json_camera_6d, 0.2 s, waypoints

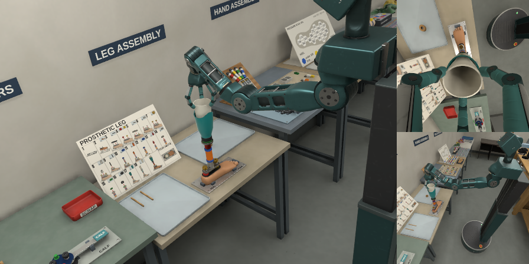R 16 -130 1608, 14 86 50, 2 50 -87, 70, tips 0 -43 152, 37 21 152, -38 22 152. Base. Camera 1119, -14 -86 -50
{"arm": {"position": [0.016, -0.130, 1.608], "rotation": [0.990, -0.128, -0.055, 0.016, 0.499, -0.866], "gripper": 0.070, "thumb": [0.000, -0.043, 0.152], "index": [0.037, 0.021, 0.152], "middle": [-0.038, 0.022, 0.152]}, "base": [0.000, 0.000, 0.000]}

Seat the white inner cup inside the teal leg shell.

{"arm": {"position": [0.018, -0.118, 1.615], "rotation": [0.990, -0.121, -0.067, 0.003, 0.501, -0.865], "gripper": 0.055, "thumb": [0.000, -0.034, 0.151], "index": [0.025, 0.011, 0.148], "middle": [-0.027, 0.011, 0.149]}, "base": [0.000, 0.000, 0.000]}
